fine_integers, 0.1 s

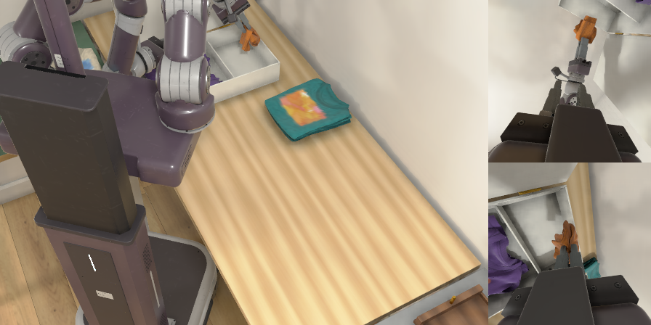R 590 -192 150, 26 -36 -90, 55 -71 44, 7. L 396 -77 235, 80 -59 0, 58 79 -17, 32. Base. Camera -839 -555 1313, 61 16 -78, 25 -97 0
58959,-19209,15047,25520,8696,1927,745,39561,-7737,23485,3681,15676,-6322,3231,0,0,0

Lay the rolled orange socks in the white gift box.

59092,-19306,14328,24966,9129,2239,436,39565,-7739,23484,3682,15677,-6322,3231,1,7,3
